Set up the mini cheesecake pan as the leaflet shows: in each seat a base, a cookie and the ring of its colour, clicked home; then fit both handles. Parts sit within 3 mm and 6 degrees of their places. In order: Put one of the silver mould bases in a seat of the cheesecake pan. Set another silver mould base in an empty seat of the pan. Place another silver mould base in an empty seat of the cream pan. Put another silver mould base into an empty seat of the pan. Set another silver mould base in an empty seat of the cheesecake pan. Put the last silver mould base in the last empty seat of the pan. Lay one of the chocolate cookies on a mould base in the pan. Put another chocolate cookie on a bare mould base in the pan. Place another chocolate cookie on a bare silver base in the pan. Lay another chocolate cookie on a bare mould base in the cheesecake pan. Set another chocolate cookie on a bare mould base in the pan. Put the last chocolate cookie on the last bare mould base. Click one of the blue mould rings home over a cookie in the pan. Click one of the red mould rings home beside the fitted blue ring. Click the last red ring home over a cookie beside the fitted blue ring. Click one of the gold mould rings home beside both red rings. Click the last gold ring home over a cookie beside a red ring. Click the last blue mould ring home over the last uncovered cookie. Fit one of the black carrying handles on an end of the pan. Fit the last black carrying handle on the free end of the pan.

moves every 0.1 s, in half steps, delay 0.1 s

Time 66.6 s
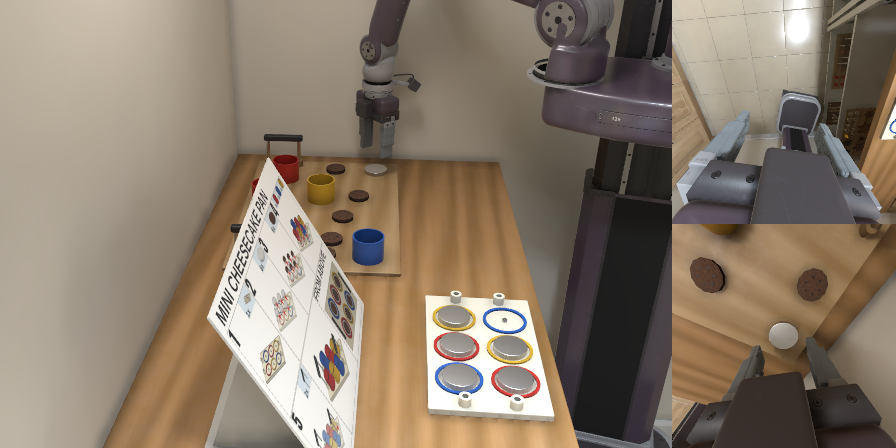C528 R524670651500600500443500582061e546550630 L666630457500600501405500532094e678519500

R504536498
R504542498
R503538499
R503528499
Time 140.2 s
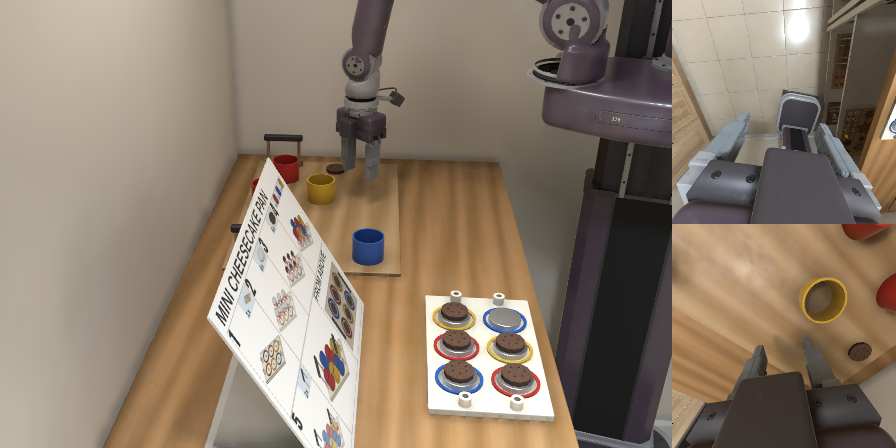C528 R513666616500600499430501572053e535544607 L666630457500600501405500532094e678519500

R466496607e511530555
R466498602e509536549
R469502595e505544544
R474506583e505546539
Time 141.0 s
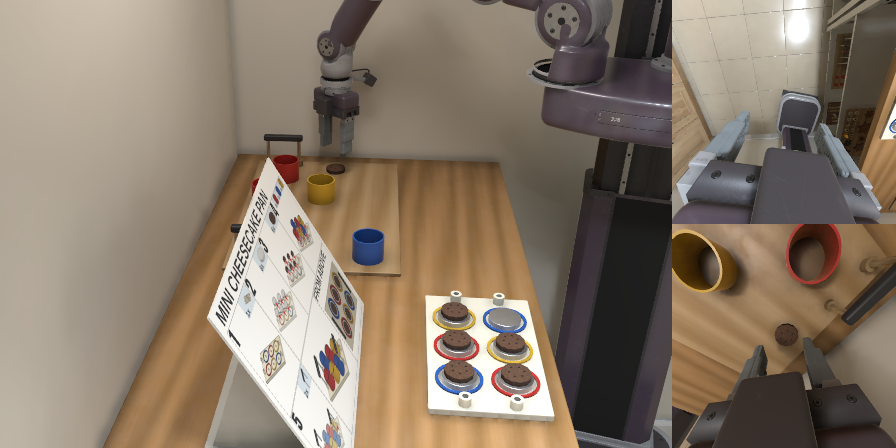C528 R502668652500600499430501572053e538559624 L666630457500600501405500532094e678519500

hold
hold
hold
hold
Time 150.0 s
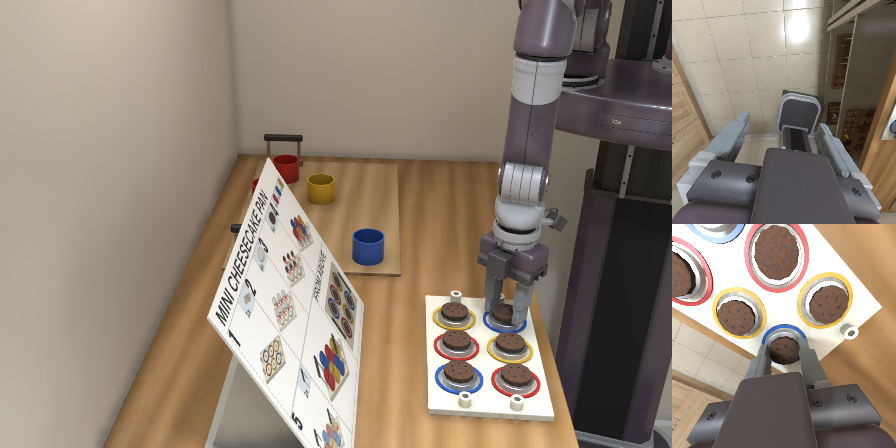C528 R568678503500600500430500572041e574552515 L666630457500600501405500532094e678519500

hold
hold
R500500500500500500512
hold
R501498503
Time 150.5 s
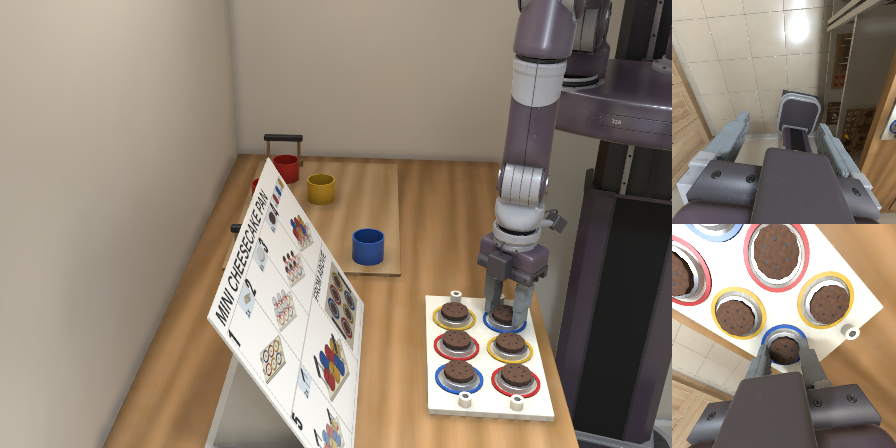C528 R568679503500600500430500572049e574553515 L666630457500600501405500532094e678519500

hold
R501498503
hold
hold
R500490500500500500515
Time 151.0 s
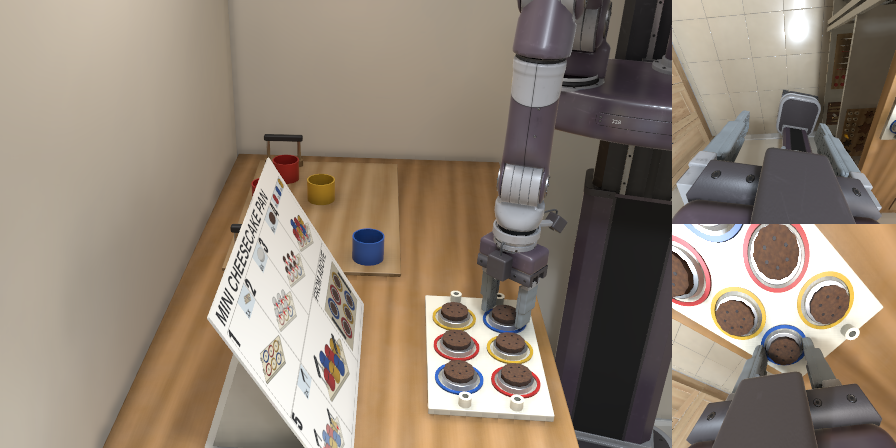C528 R568679504500600500430500572053e574553515 L666630457500600501405500532094e678519500

R499478502
R496460507
R486446517
R465446539
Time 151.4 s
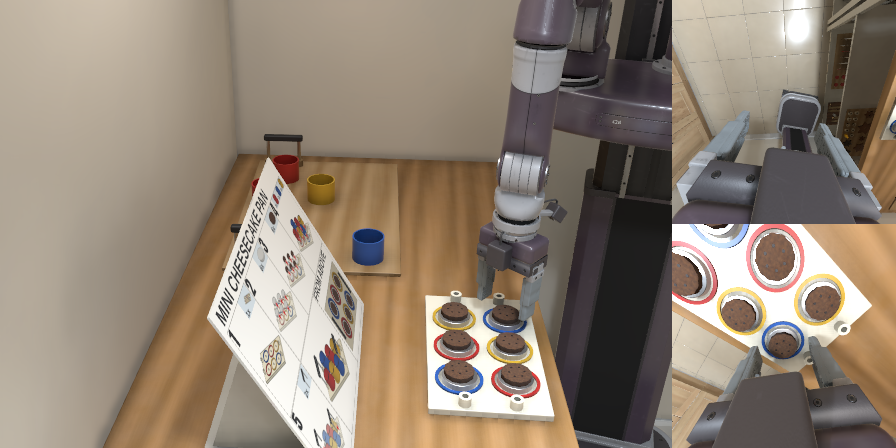C528 R567673504500600500430500572068e574549517 L666630457500600501405500532094e678519500

R442456560
R428476573
R421490580
R420498582
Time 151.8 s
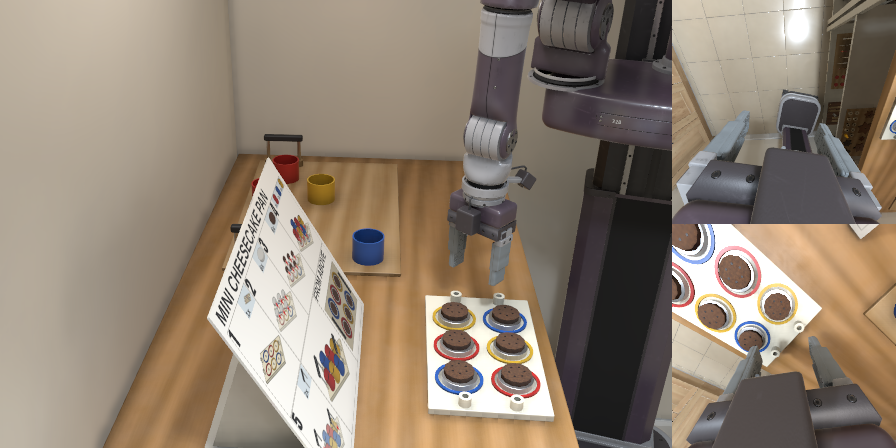C528 R555665517500600500430500572068e565540526 L666630457500600501405500532094e678519500

R418498580500500500500
R421498580
R418498580
R420500582
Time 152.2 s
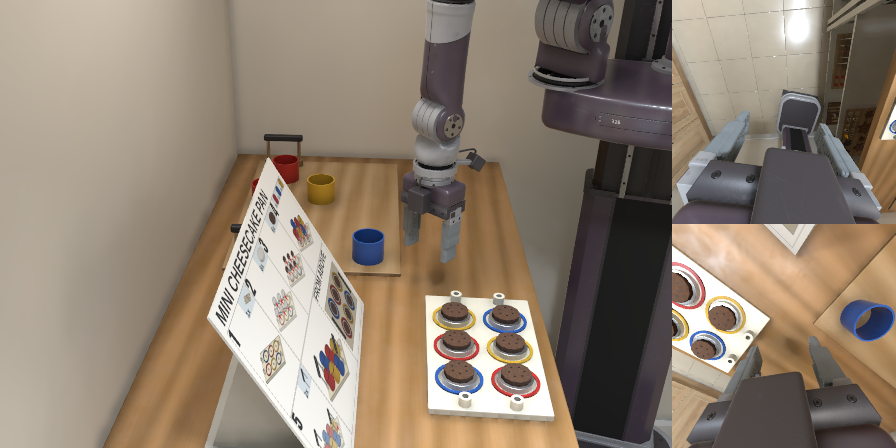C528 R538665534500600500430500572068e550539540 L666630457500600501405500532094e678519500

R420500582
R427500574
R434502567
R453504550
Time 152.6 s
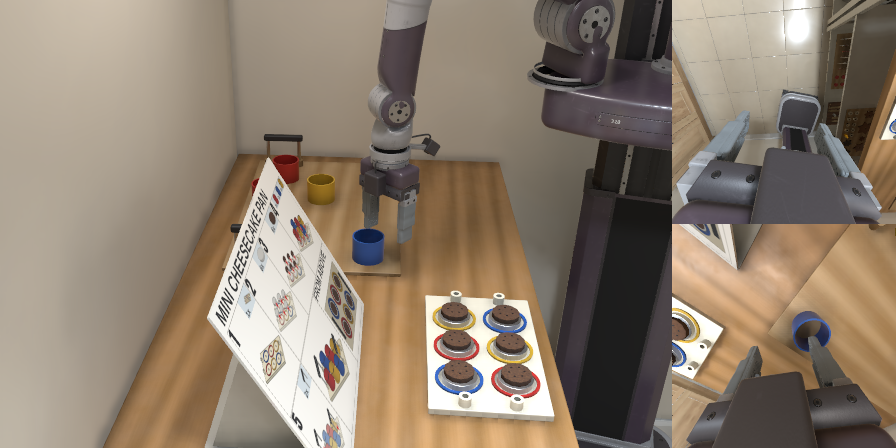C528 R522666550501600499430501572068e540541555 L666630457500600501405500532094e678519500

R470506535
R485506519
R495504508
hold
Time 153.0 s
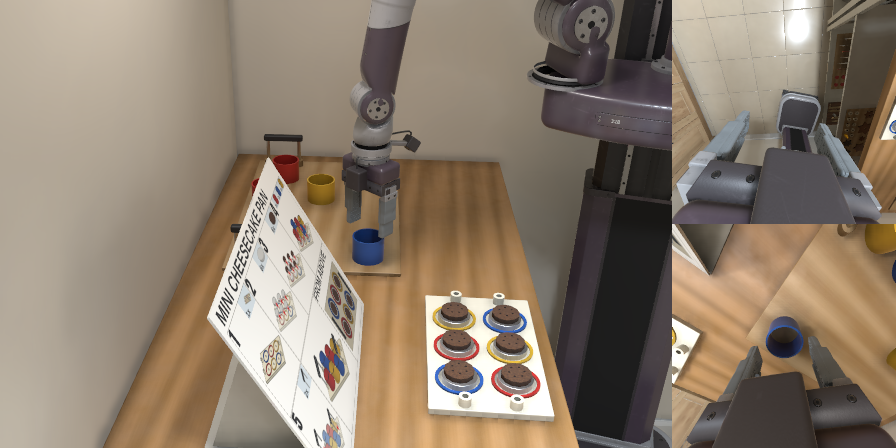C528 R515667556500600500430500572068e536543561 L666630457500600501405500532094e678519500

hold
hold
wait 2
R504498501
hold
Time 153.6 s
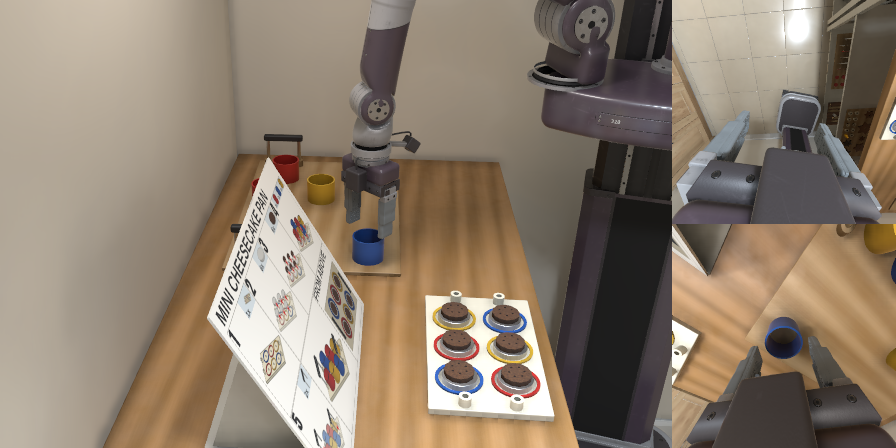C528 R515667556500600500430500572068e536544561 L666630457500600501405500532094e678519500

hold
hold
R503512499
R503528499
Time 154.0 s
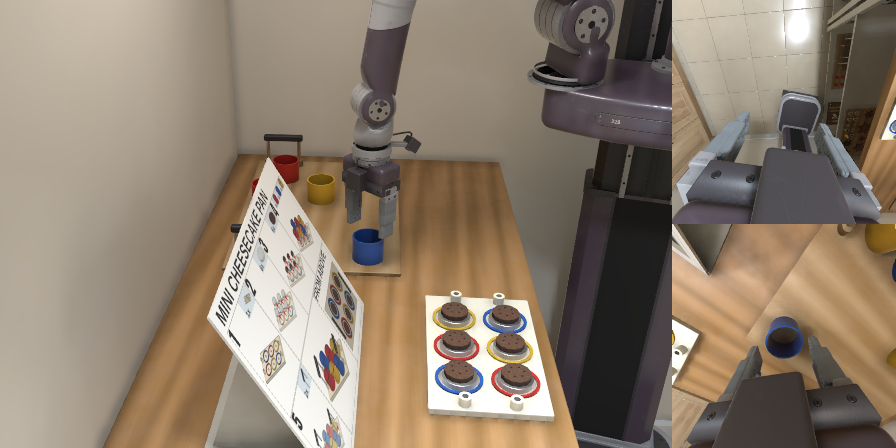C528 R515667556500600500430500572068e536544561 L666630457500600501405500532094e678519500

R502532501
R502528501
R503522502
R503514502
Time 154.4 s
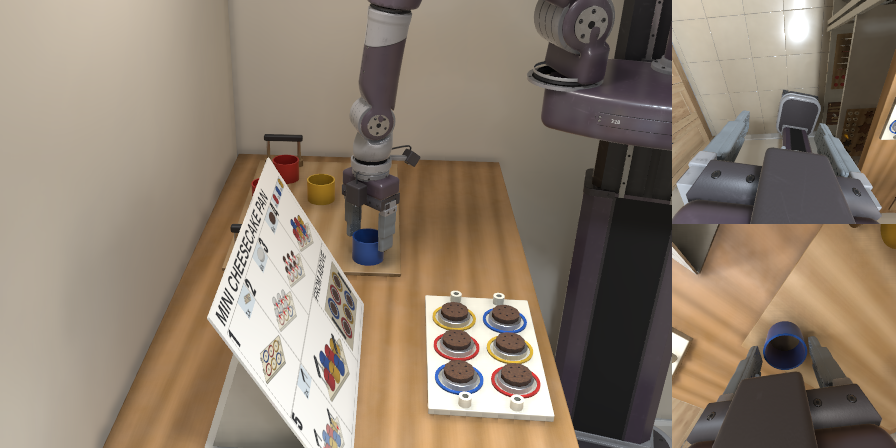C528 R516674556500600500430500572068e534549560 L666630457500600501405500532094e678519500

R502506501
R503502499
hold
R503500502
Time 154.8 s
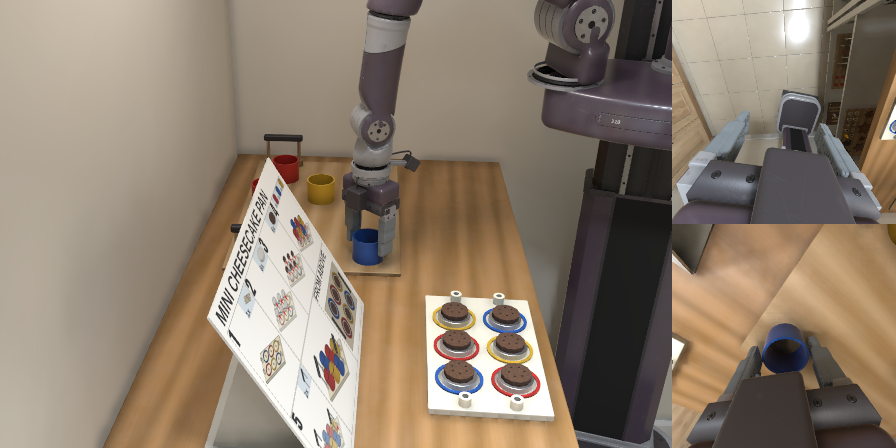C528 R516676556500600500430500572068e533551560 L666630457500600501405500532094e678519500

hold
hold
R502496501500500500480
hold
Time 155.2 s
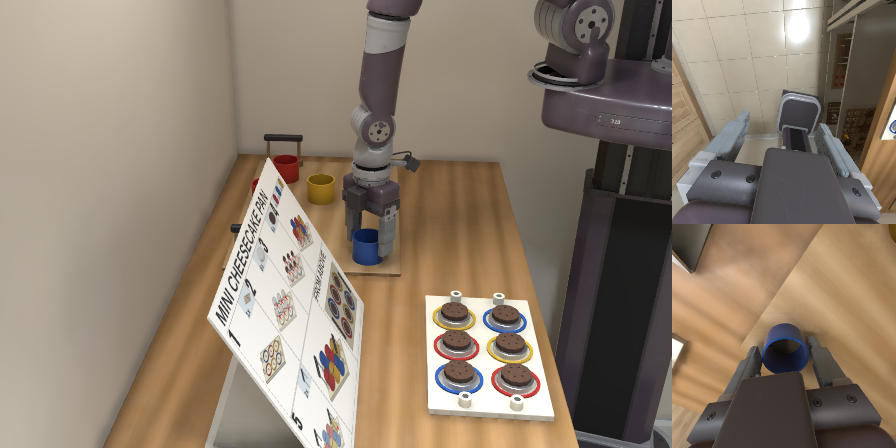C528 R516676556500600500430500572068e533552560 L666630457500600501405500532094e678519500

hold
hold
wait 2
R502486501
R504472498
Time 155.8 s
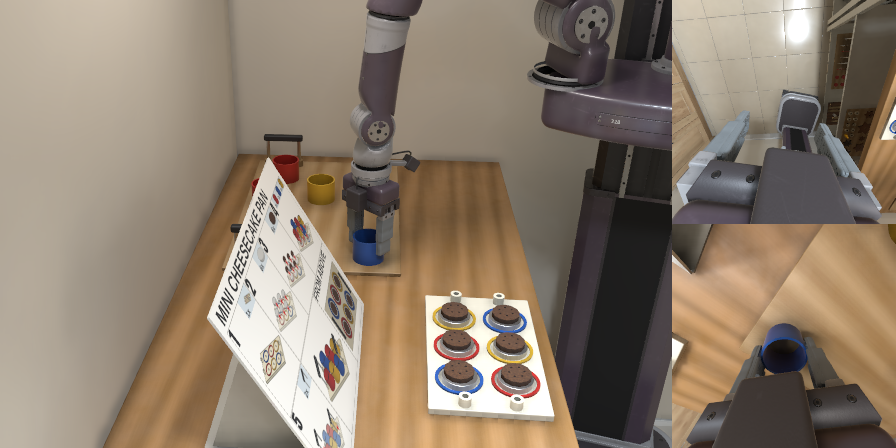C528 R516676556500600500430500572057e533552560 L666630457500600501405500532094e678519500

R508460484
R514454464
R526462435
R533476409
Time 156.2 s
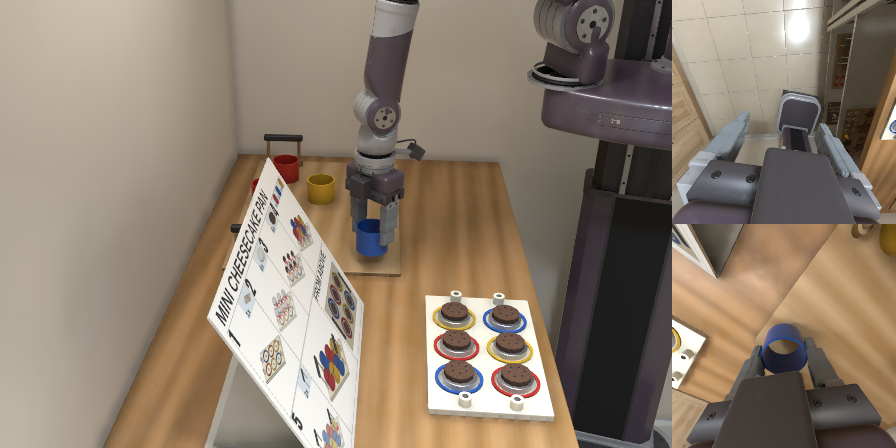C528 R517668550500600500430500572057e537545558 L666630457500600501405500532094e678519500

R538490395
R539496394
R539498394
R539498394
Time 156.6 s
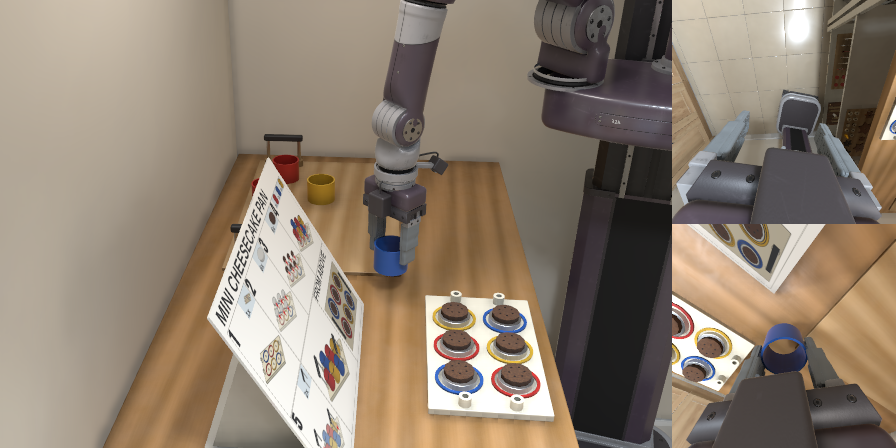C528 R525666528500600501430499572057e544543543 L666630457501600501405500532094e678519500

R540498392
R540498392
R540500392
R538500391
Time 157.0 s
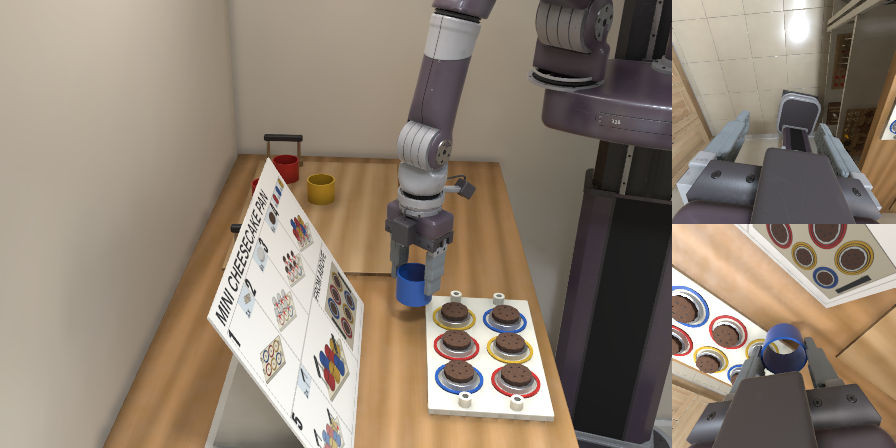C528 R533666505500600501430499572057e553546529 L666630457500600501405500532094e678519500

R537498393
R537498393
R535500399
R533502407
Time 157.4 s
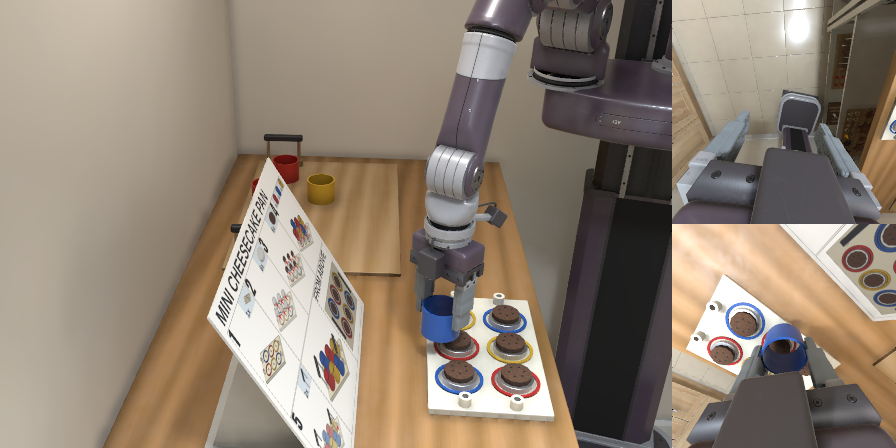C528 R540666483500600501430499572057e562551518 L666630457500600501405500532094e678518500

R527506427
R519510450
R509512475
R504512493
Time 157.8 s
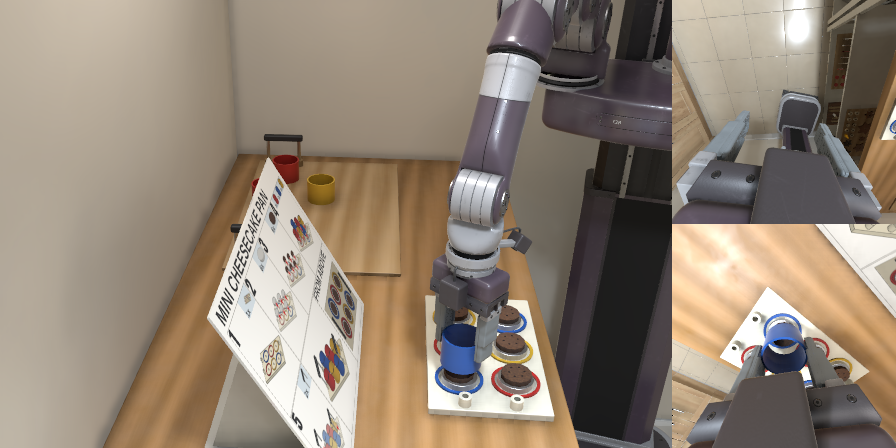C528 R545668469500600501430499572057e567559511 L666630457500600501405500532094e678518500

R500506500
hold
R501498503
hold
hold
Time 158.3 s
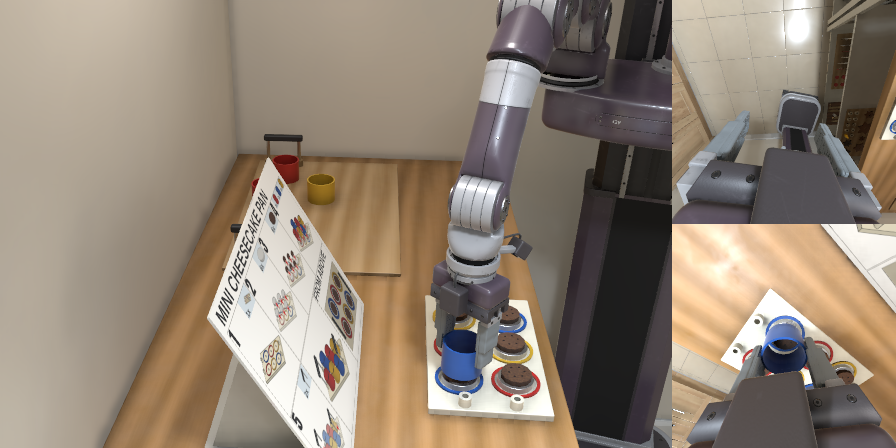C528 R545669468500600500430500572057e567561511 L666630457500600501405500532094e678518500

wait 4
R499504502
R498510503
R499514504
R501514503
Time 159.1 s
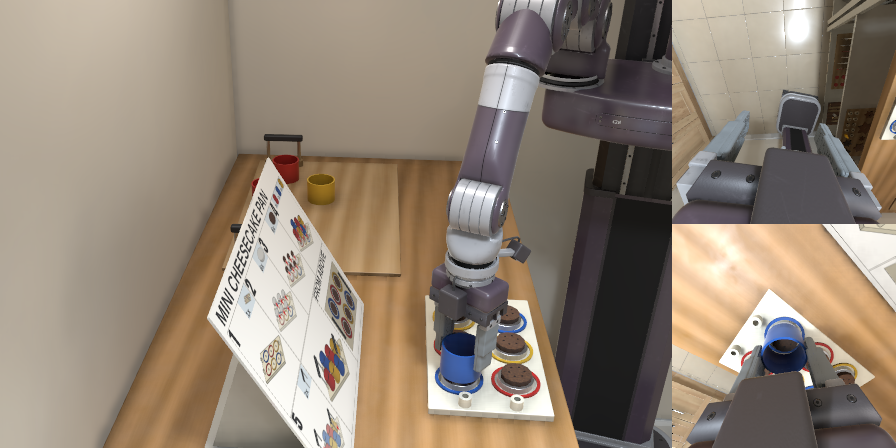C528 R545671468500600500430500572057e567562510 L666630457500600501405500532094e678518500

R501514503
R501512503
R501510503
R500506500
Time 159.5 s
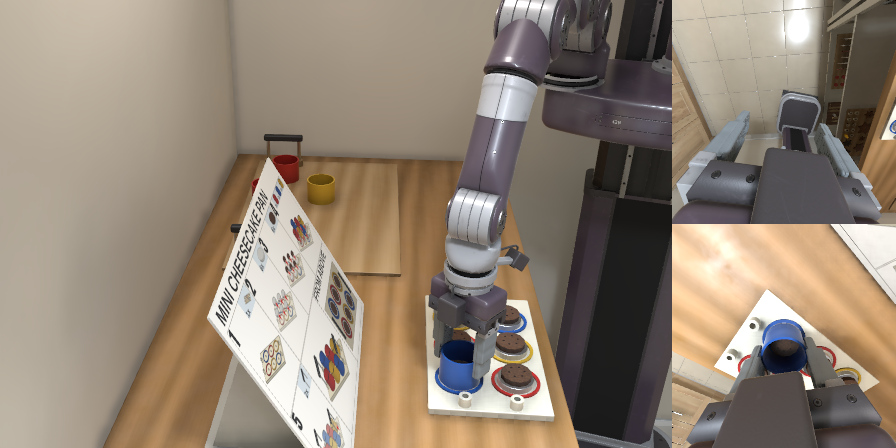C528 R545674469500600500430500572057e567565510 L666630457500600501405500532094e678518500

R502502501
hold
hold
R502510501
R501516503
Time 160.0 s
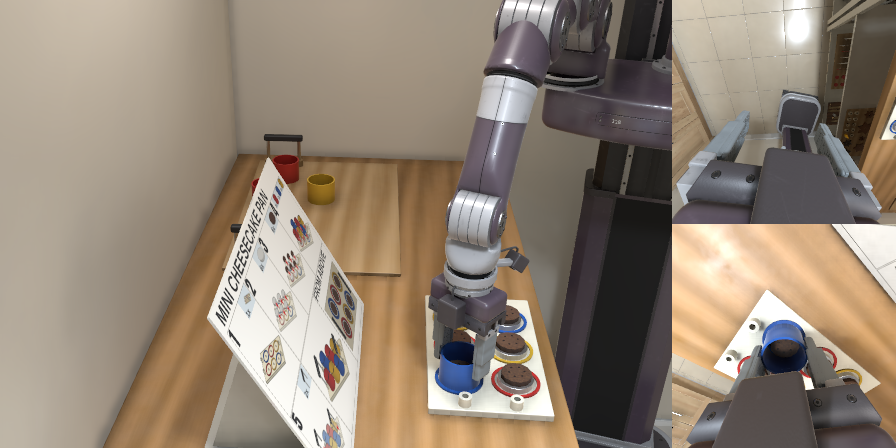C528 R545675469500600500430500572057e567566510 L666630457500600501405500532094e678519500

R501522503
R501528503
hold
hold
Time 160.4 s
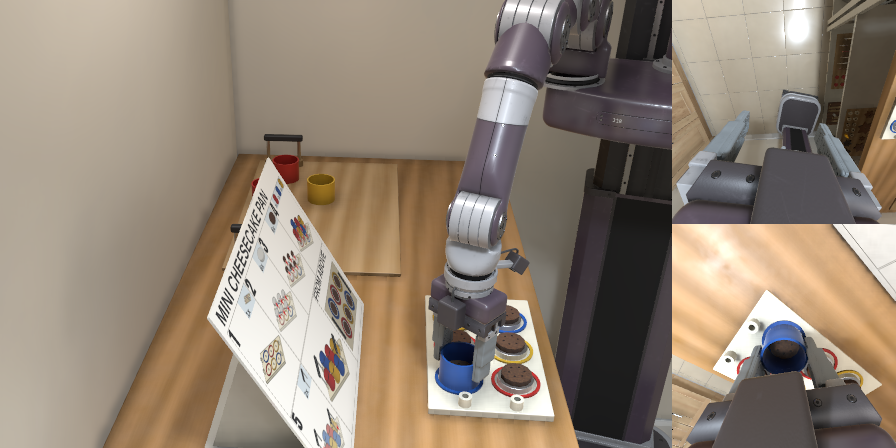C528 R544676469499600499431500572058e566567510 L667630457500600501405500532094e678519499

R502510501
R502502501
R502498501
R502494501
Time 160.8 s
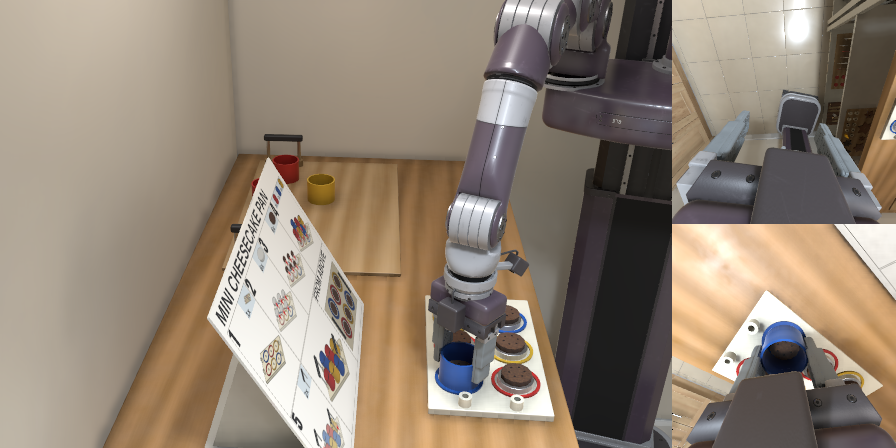C528 R544676469499600500431500572057e566567510 L666630457500600501405500532094e678519500

hold
hold
hold
R502496501501500498511
